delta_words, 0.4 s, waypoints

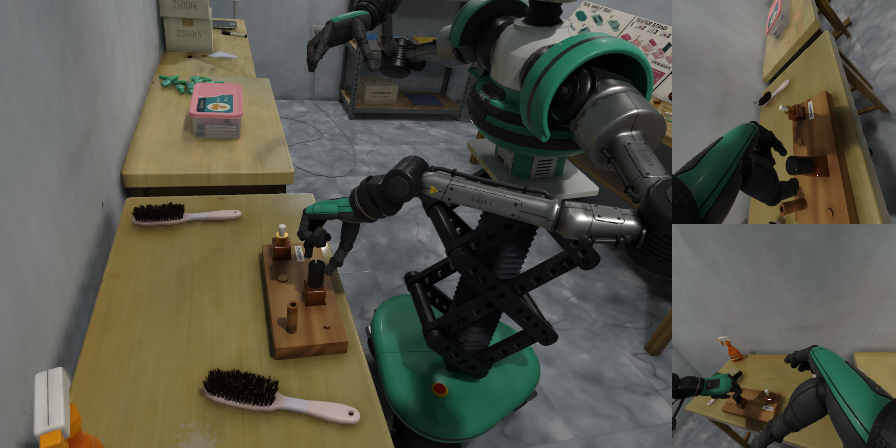R 41 255 941, 10 62 -78, -98 -6 -17, 96, tips 15 -12 123, 21 106 124, 4 106 125, -13 107 122, -28 104 102. L 21 493 611, -25 94 -24, 67 -1 -74, 22, tips 15 -21 125, 15 -73 126, 6 -43 74, -10 -39 65, -21 -40 58. Camera 614, 6 56 82, 100 -10 0

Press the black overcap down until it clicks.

R right 0 L right 16 up 8 near 18 open 1t500500500i500501500m500500500r500499501l500501501
